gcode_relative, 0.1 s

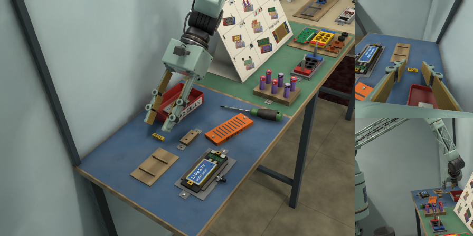R 802 -6 66, -1 76 -65, 100 1 0, 56. Base. Camera 186 601 771, 52 -58 -63, -78 -61 -8

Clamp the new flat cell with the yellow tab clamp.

G91 G1 X0.5 Y5.3 Z-7.9 A0.0 B0.0 C0.2 S55.8
